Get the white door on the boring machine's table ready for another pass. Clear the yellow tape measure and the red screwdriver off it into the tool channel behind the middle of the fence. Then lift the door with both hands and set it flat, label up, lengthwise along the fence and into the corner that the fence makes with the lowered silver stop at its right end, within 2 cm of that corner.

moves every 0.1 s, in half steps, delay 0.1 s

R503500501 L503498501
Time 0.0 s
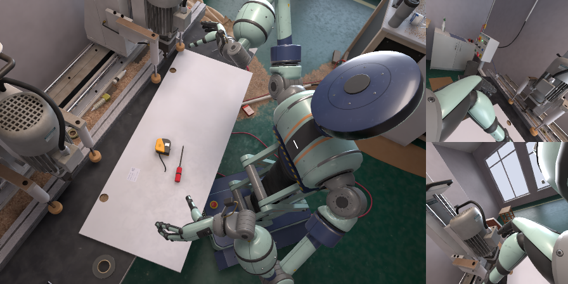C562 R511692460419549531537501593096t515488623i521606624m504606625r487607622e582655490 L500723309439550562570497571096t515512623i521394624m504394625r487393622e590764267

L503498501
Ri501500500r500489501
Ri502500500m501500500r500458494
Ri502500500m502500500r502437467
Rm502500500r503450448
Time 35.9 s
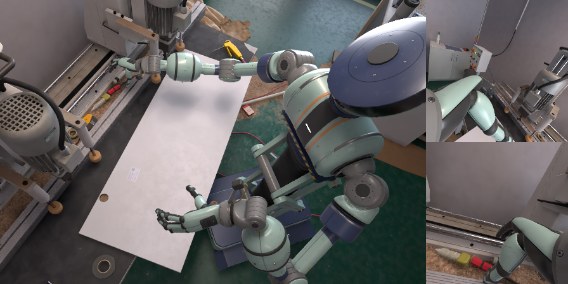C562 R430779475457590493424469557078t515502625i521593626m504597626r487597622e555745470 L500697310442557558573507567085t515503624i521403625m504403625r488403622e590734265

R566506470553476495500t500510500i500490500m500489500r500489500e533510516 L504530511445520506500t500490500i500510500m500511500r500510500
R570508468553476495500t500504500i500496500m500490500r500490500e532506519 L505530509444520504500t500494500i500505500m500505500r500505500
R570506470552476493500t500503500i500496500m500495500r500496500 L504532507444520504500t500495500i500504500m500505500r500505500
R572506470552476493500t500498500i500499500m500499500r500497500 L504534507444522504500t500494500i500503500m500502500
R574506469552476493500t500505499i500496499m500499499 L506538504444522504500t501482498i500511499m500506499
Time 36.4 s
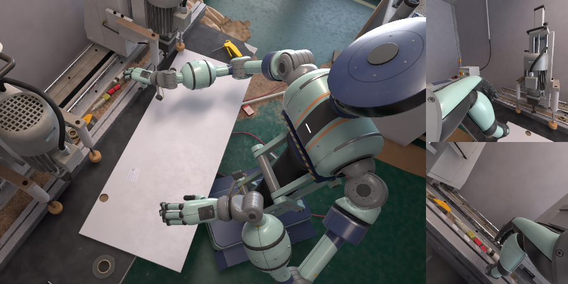C562 R448781467460586531413454517054t515512625i521580626m504582626r488582622e571747479 L501707311447579530583541538059t515490624i521416625m504416625r488416622e594729257

R577504470552478493500t500500499i500499500m500498500 L509538501446520503500t500498500i500501500m500501500
R577502472554478492500t500501500i500499500m500499500 L509540501446520503500t499505500
R580502473554478491500t500500501i500501500m500499500 L509542501446522501500t499509501e511482482
R582502475554478491500t500501500 L510546499444522502500e513482481
R585500476554478491500 L514548497446522501500
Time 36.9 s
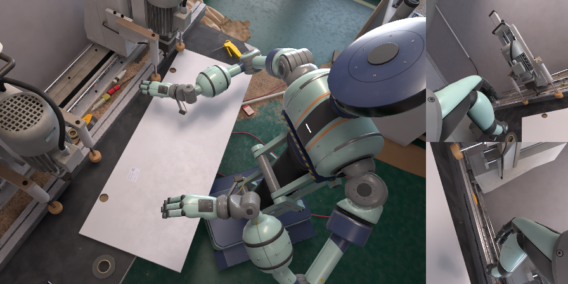C562 R466781460456569558411460480051t515513625i521579625m504580625r488580622e579745485 L502717310447585501585553501054t515487624i521418625m504418625r488417622e598725253

R587500477554478491500e511482520 L514550497446524501500
R588498479554478491500 L515550495445524499500
R590498480554478491500 L517550494445524499500
R593498482554480491500 L520554496448524501500
R594496485554480491500 L521556493448526501500
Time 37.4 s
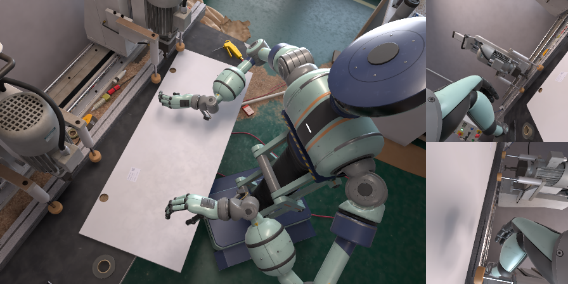C562 R488780454447540575416486448051t515514624i521579625m504580625r488580622e586738493 L505730308443577471580544458056t515489624i521418625m504418625r488417622e603722248

R597496487554480491500 L523556492447528499500
R600496490555480488500 L524556490447528499500
R601496494555480488500e510486511 L527558491449528500500
R602496496555482488500e512488511 L528560491449528500500
R603496499555482488500 L528562491449528500500
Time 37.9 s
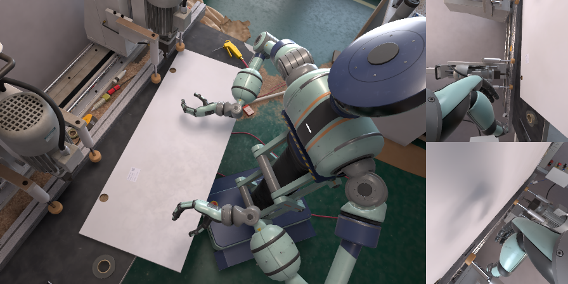C562 R512778450434508575428524435051t515514624i521579625m504580625r488580622e592732499 L510744305432557453565516425056t515489624i521418625m504418625r488417622e610721245

R604496501554482486500 L530562488449530500500
R607498504554482484500 L534562489449532500500e514488491
R608498508554482484500 L536562488449532500500e512488492
R608500513554482484500 L534562489449532500500e509492495
R607502517551482483500 L534564489451532499500
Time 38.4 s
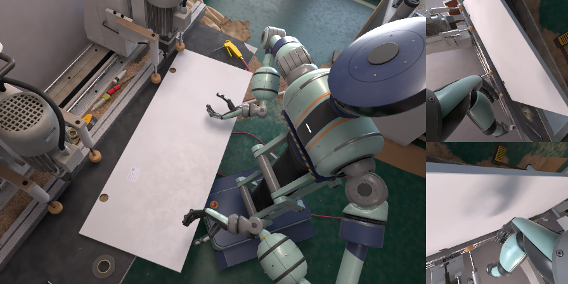C562 R539777450422483560445564446051t515514624i521579625m504580625r488580622e599726502 L517760302418533452542477412056t515489624i521418625m504418625r488417622e618719242

R608506521552482480500 L536562488451532499500
R607508523552482478500 L538562487451534499500
R606510526551482477500 L536562488452534501500
R602512529549482475500 L532562487453534503500
R597520531545484477500 L530560488451534504500
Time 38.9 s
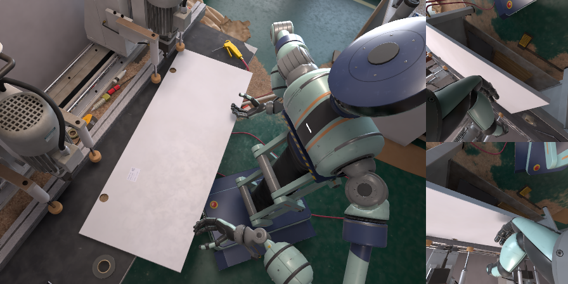C562 R567778454409477535468591475051t515514624i521579625m504580625r488580622e607720505 L525776299406514469517439423056t515489624i521418625m504418625r488417622e623718240

R581528528539486478500 L526556489451532504500
R554542522528492482500 L520554491451532506500
R527556516515496489500 L515552493450530508500
R505566509e499534485 L507550496449528511500e466518513
R494564506e494536483 L497544499449526513500e460520518
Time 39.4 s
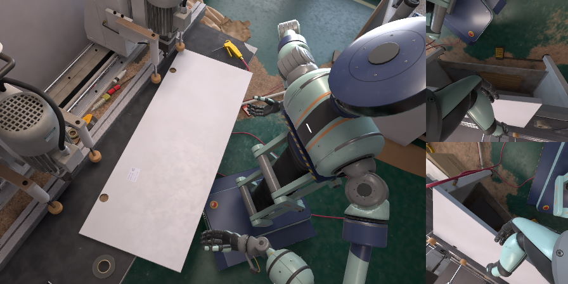C562 R584790460403486518486599503051t515514624i521579625m504580625r488580622e614722503 L530792297400498497503409459056t515489624i521418625m504418625r488417622e622721242

R492548503 L485534501451522516500e458524520
R496530501 L484528503455518517500
R499516503 L486520503466512513500
R501504502 L491510503478506509500
L494502502
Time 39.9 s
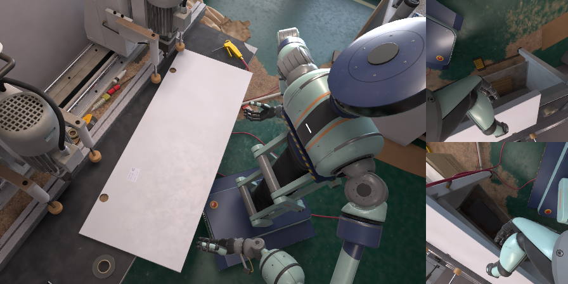C562 R582799460403486519486599502051t515514624i521579625m504580625r488580622e614726501 L527799298402487516512401493056t515489624i521418625m504418625r488417622e616725245

hold
L502498499500500500500
L503498501
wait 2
R501502502
L503496503
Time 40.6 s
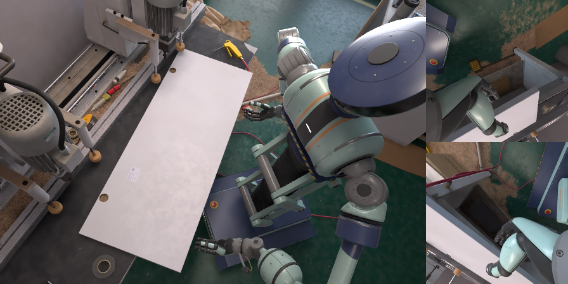C562 R582799460403486519486599502051t515514624i521579625m504580625r488580622e614726501 L526800298403486518514401497056t515489624i521418625m504418625r488417622e615726246

hold
hold
R501500502 Lt500499500
R493500504 L494500502t500495500i500504500m500504500r500504500
R485502505 L485500505t500494500i500505500m500505500r500505500
R472504509 L468500511i500505500m500505500r500505500
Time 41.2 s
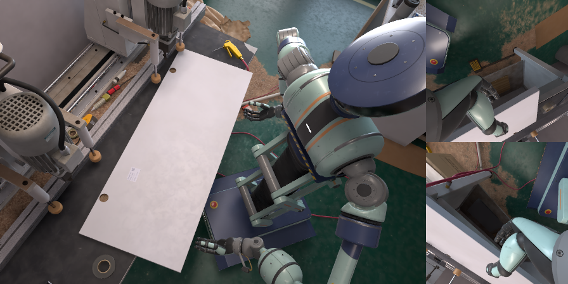C562 R582799461403486519486599502051t515514624i521579625m504580625r488580622e614725501 L526800298403486517514401497053t515487624i521419625m504419625r488418622e615726246

R461504515 L454498515t500496500i500505500m500505500r500505500
R453502518 L441498520t500496500i500505500m500505500r500505500
R451502518 L435500522t500496500i500505500m500505500r500505500
R455500517 L436498523t500496500i500505500m500505500r500505500
R459500516 L442496522t500496500i500505500m500505500r500505500
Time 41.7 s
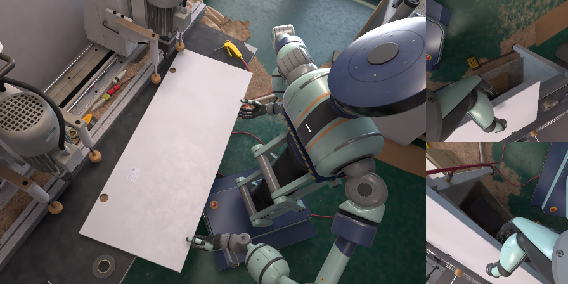C562 R571800464403486519486599502051t515514624i521579625m504580625r488580622e608724503 L513800303403486518514401497038t515480625i521427625m504427625r488427622e606729251

R466500513 L453496518t500496500i500501500m499500500r500505500e449502530
R474500511 L466496511t500495500m500499500r500499500
R485500507 L479494507t500495500i500499500r500499500
R493500504 L491496505t500495500
R499500503 Lt500495500
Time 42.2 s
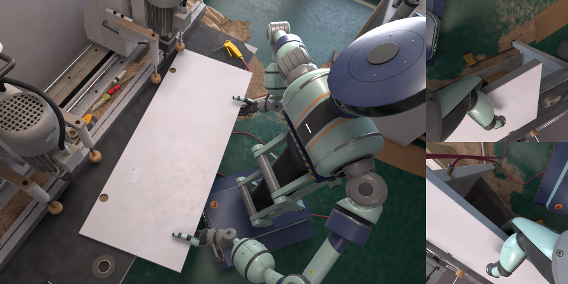C562 R562800467403486519486599502051t515514624i521579625m504580625r488580622e602721505 L501800306403486518514401497031t515474625i521428626m504427626r488428622e597729256

Lt500495500
Lt500496500
Lt500496500
Lt500496500
Lt500496500
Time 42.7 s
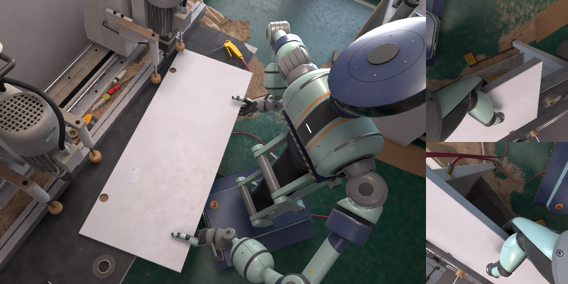C562 R562800467403486519486599502051t515514624i521579625m504580625r488580622e602721505 L501800307403486518514401497024t515466625i521428626m504427626r488428622e597729256

Lt500496500
Lt500496500
Lt500496500
Lt499496500
Lt500497498i500504499m500502499r500501500
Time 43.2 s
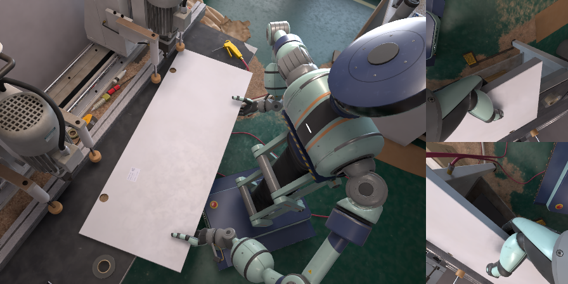C562 R562800467403486519486599502051t515514624i521579625m504580625r488580622e602721505 L501800307403486518514401497018t516460625i521428626m504427626r488428622e597729256

Lt502484492i500512497m500507498r500503499
Lt504469483i499521494m500511496r500506498
Lt506461476i499527491m500514495r500508498
Lt506462476i499526491r500507498
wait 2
Lr501506499
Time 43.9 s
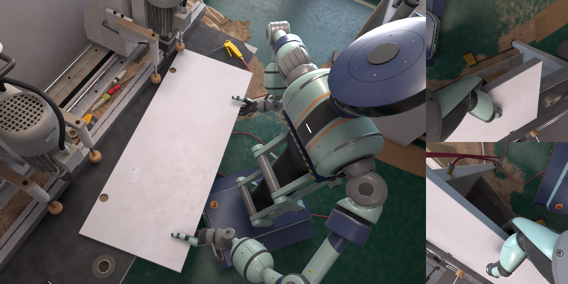C562 R562800467403486519486599502051t515514624i521579625m504580625r488580622e602721505 L501800307403486518514401498012t515457623i521430625m504430625r488430622e597729256

hold
L501494502
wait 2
R503494501t500503500i500497500m500497500r500496500 L503490501
R503490501499500498500t500505500i500495500m500495500r500495500 L503484501501500497500
R501482502499500496500r500495500 L503472501498500494500t505464477r500507498
R501476502498500494500t500500501i500500501m499500500r500499500 L503460501497498492500t506463476
R499470504498500494500t501510498i500493499m500497499r500498499 L503450501499498492500
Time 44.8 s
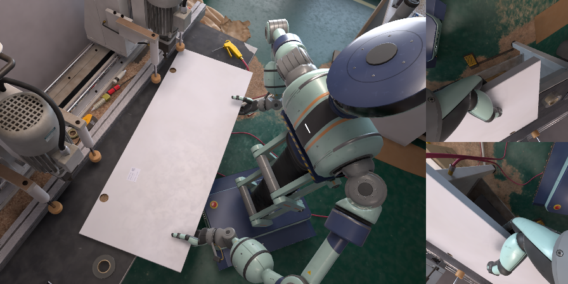C562 R561797467402490519490599502045t515518624i521578626m504578625r488577622e600718506 L501798307402489518511401500012t515456623i521429625m504428625r487429622e596726255

R499472504497500492500t502525494i499485497m500492498r500495499 L503452501499498492500
R494476506498500494500t504538486i499477494m500488497r500494499 L500450500499500492500
R488482508497500497500t502525491i499482496m500492498 L500456500501500491500r501507498
R482486508497500499500t498478505i501503501m500502501r500501501 L501468502
R480492509t497473506i501504501m500503502 L499478504t505467478r501508498
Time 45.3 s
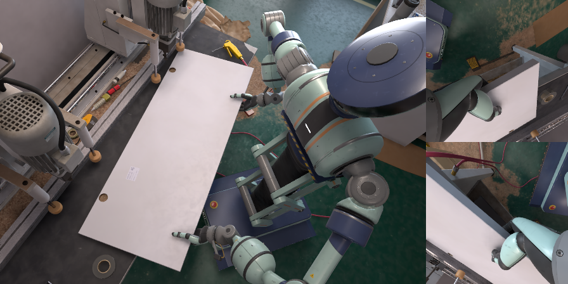C562 R558792468402496519496600499017t517540620i521571625m504572624r487572621e593711509 L502790306402496518504400501012t516451621i521424626m503424626r487424622e593718251

R485494507t498472505i501503501m500502502 L499482504r501508498
R494496506t499492501 L499482504501500502500t505470479r501507498
Rt500502500m500497500 L501484504
R499498504i500497500r500498499
Ri500496500m500496499 Lr500507499
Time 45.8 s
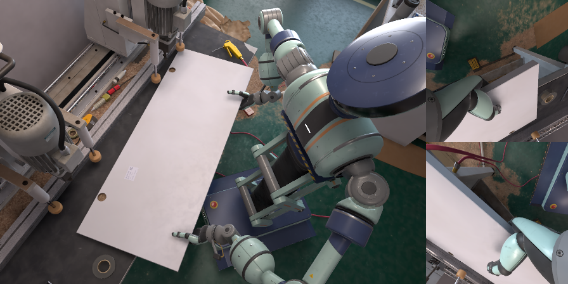C562 R556792469402496519496600499043t515519624i522576626m504576626r487576622e591710509 L501790306402497518503400501012t516450620i521423626m503422626r488422622e593717252

R501498504m500495499r500497499
Rt500502500m500497499r500499500
R501498504t500505500i499498499
R499498504m500498499
R497500505t500505500r500499500
R497502505t500504500i500499500m500498499
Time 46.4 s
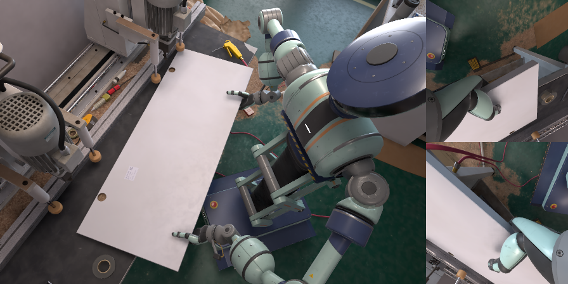C562 R555792469402496519496600499037t515524624i521576625m504576626r487576622e591710509 L501790306402497518503400501012t516449620i521422626m503422626r487422622e592717252

R497502505t500504500m500499500
R497500505t500504500m500499500
Rt500504500
Rt500504500
Rt500503500
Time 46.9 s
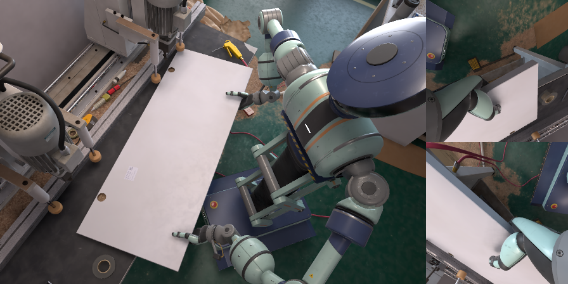C562 R555792469402496519496600499031t515531625i521576626m504576626r487576622e591710509 L501791306402498518503400501012t516449620i521422626m503422626r487422622e592717252

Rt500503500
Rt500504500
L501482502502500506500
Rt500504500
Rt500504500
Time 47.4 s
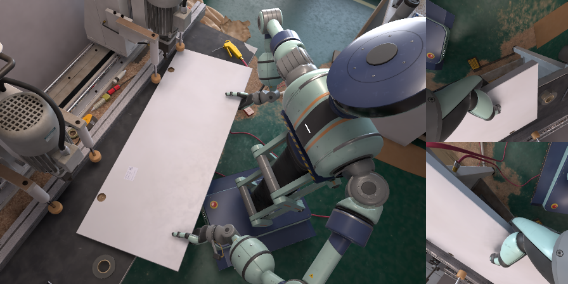C562 R555792470402496519495600499026t515536625i521576626m504576626r487576622e591710509 L501790306402497518503400501012t516449620i521422626m503422626r487422622e593717252

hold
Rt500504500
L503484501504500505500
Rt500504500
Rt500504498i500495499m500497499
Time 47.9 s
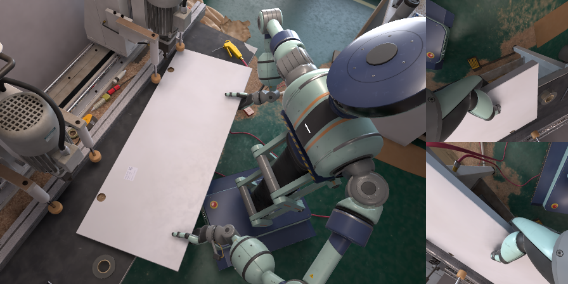C562 R554792470402495519495600499021t515541625i521576626m504576626r487576622e591710509 L501791306402496518504400500012t516449620i521422626m503421626r487422622e593718251

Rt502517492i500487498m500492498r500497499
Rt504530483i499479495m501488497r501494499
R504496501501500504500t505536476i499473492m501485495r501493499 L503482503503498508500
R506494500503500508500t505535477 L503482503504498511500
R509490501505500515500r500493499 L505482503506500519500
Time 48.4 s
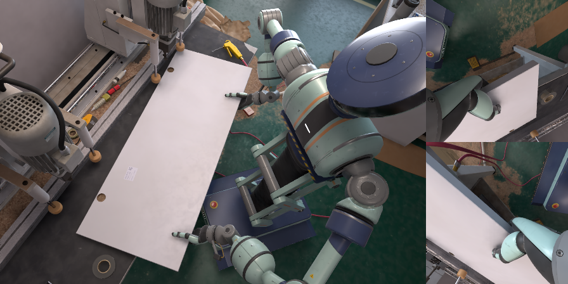C562 R554792470402494519494600500013t516547622i521574625m504574625r488574622e591710509 L501790306402495517505400500013t516449620i521422626m503421626r487421622e594718251

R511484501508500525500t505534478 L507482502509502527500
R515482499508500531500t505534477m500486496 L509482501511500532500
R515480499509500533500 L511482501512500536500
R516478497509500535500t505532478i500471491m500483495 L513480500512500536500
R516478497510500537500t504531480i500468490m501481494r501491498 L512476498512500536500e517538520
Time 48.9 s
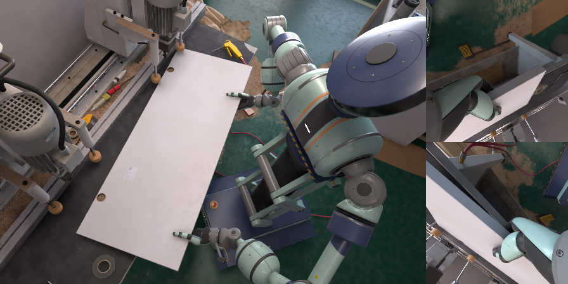C562 R556789469406472517473596508016t517549621i521580626m504580626r487578622e600718506 L503788306406470516529405492016t516452622i521422626m503420626r487421622e604730253

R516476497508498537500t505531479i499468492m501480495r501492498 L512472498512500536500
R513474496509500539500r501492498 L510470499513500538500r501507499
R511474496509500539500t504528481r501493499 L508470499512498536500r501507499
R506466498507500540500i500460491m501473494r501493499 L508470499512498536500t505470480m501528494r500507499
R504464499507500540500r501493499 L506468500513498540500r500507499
